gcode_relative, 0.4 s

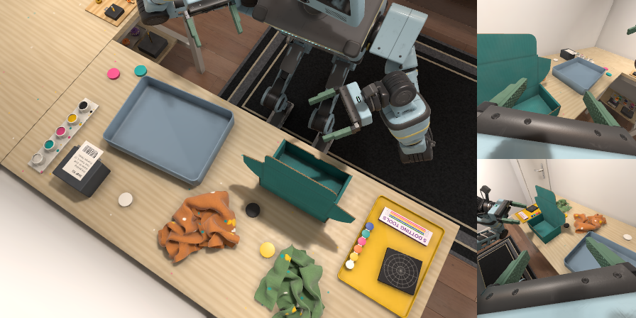R 407 -175 328, 56 66 -50, 79 -60 8, 110. L 462 161 233, 65 -70 -29, -74 -67 -8, 110. Base. Camera 951 232 1124, -30 -22 -93, -48 88 -5

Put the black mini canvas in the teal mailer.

M100 (base) 37.9 46.7 -3.4
